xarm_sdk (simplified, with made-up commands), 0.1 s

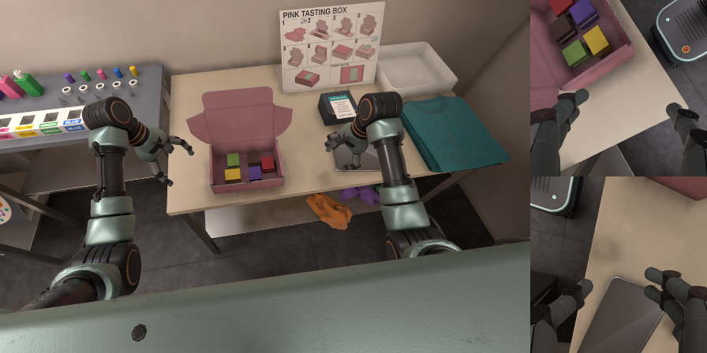R 508 -291 120, 12 10 -99, 93 35 14, 59, tips 0 -38 146, 12 37 146, -12 37 147. L 536 196 140, 5 -35 -94, -82 52 -23, 97, tips 0 65 147, 12 -43 152, -12 -55 152. Base. Camera 120 -9 747, 49 -6 -87, -13 -99 0
right.set_servo_cartesian([508.4, -291.1, 120.0, 171.7, -2.7, 111.0])
right.set_gripper_position(396)
right.move_thumb(0.0, -38.4, 145.5)
right.move_index(11.5, 37.4, 146.4)
right.move_middle(-11.5, 37.5, 146.8)
left.set_servo_cartesian([536.4, 196.5, 140.4, -166.1, -15.2, -125.9])
left.set_gripper_position(655)
left.move_thumb(0.0, 65.1, 147.2)
left.move_index(11.5, -43.0, 151.9)
left.move_middle(-11.5, -55.3, 151.5)
base.move(0.0, 0.0, 0.0)

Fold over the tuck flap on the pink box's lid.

right.set_gripper_position(399)
right.move_thumb(0.0, -38.2, 145.5)
right.move_index(11.5, 37.8, 146.5)
right.move_middle(-11.5, 37.8, 146.8)
left.set_servo_cartesian([536.3, 196.5, 140.6, -166.0, -15.2, -125.9])
left.set_gripper_position(850)
left.move_thumb(0.0, 74.4, 145.7)
left.move_index(11.5, -74.0, 146.9)
left.move_middle(-11.5, -73.7, 146.1)
base.move(0.0, -0.1, 0.0)
